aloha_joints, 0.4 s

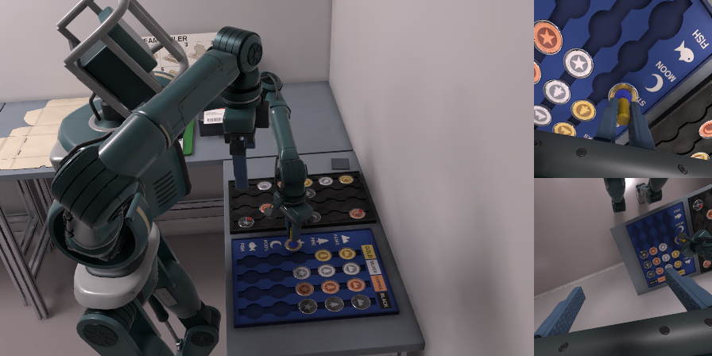R joints 157 36 -112 101 -36 102 -120, 318 -152 517, 0 0 -100, 0 100 0, 110. L joints 79 39 -102 112 -106 77 -65, 387 135 72, 1 1 -100, -62 78 1, 15. Torso joints 456. Base. Camera 437 -905 1059, -9 79 -61, 100 8 -4
[1.377, 0.682, -1.782, 1.959, -1.852, 1.336, -1.141, 0.13, 2.732, 0.630, -1.959, 1.758, -0.627, 1.778, -2.100, 1.00, 0.456, 0.000, 0.000, 0.000]

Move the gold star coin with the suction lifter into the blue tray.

[1.373, 0.588, -1.771, 1.865, -1.836, 1.329, -1.107, 0.00, 2.733, 0.629, -1.958, 1.756, -0.625, 1.779, -2.101, 1.00, 0.456, 0.000, 0.000, 0.000]
